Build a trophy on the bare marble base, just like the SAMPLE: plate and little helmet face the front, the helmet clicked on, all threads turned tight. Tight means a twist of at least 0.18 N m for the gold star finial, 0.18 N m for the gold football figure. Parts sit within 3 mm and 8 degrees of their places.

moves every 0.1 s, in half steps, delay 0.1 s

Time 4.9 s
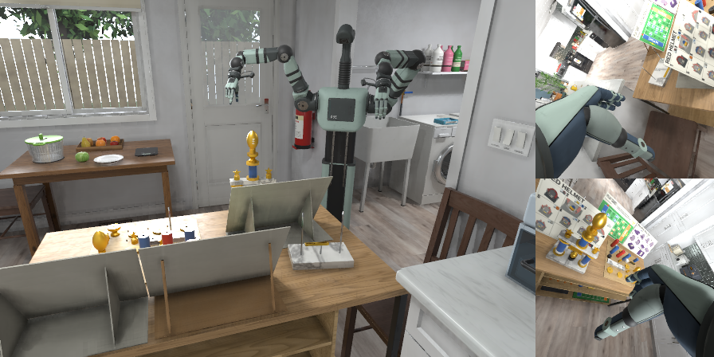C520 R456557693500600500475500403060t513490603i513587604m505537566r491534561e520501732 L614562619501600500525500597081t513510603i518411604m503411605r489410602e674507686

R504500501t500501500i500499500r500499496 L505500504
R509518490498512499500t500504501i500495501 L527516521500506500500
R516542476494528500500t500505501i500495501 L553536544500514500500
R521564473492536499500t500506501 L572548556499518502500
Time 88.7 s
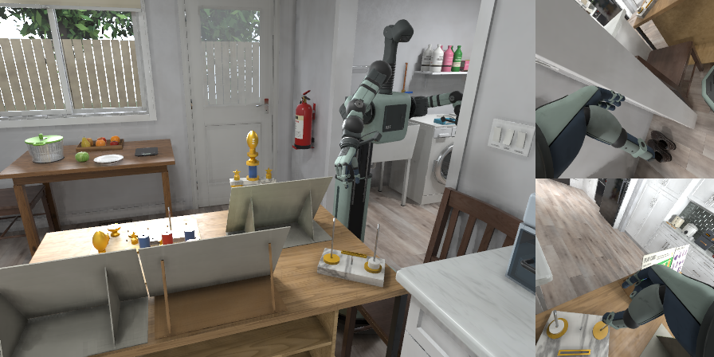C520 R569596512527593474430500428033t512508605i513571605m505537562r492534556e603517595 L749614692501600500520500598081t513510603i518411604m503410605r489410602e721570769

R544476466501464498500
R536488472498472499500
R517496486498486499500
hold
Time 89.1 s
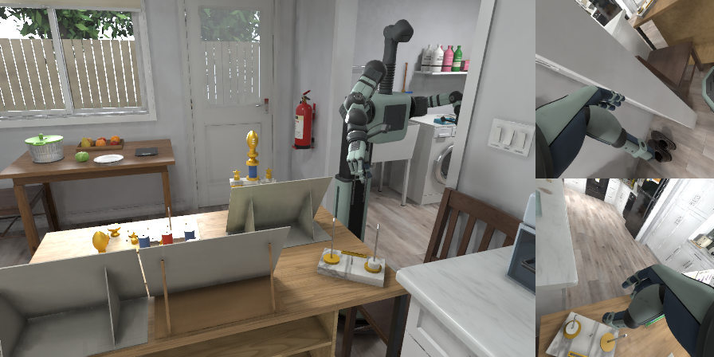C520 R578590506532593482450500414033t512508605i513571605m505537562r492534556e599517595 L748614692501600500520500598081t513510603i518411604m503410605r489410602e721570769

R499498504
hold
hold
B499500500
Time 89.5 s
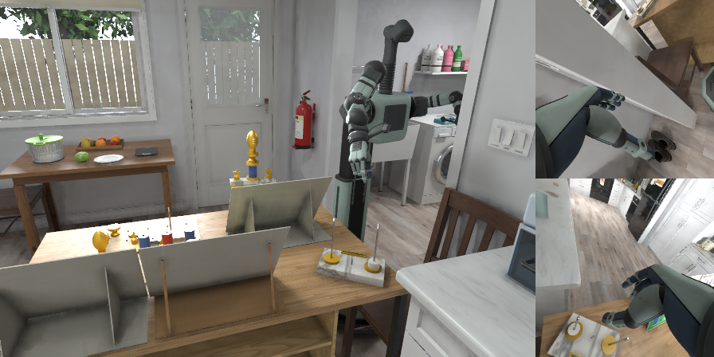C520 R579590506533593482451500413033t512508605i513571605m505537562r492534556e599517595 L748614692501600500520500598081t513510603i518411604m503410605r489410602e721570769

B493499501
B483498502
L496498505 B472496503
B461495505
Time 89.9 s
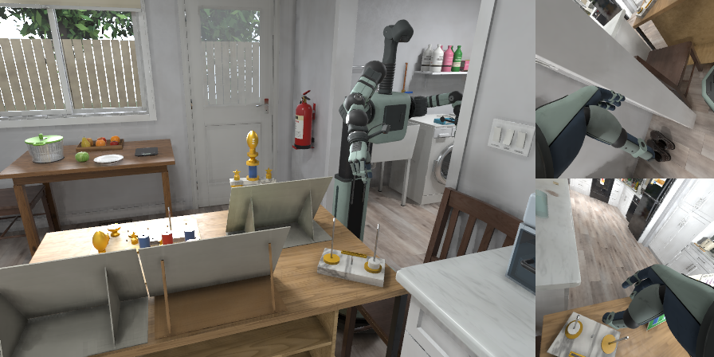C520 R578591507533593482451501413033t512508605i513571605m505537562r492534556e597517597 L747614693500600501520499598081t513510603i518411604m503410605r489410602e719570772

B451494506
B443493507
B437492507
B434491508
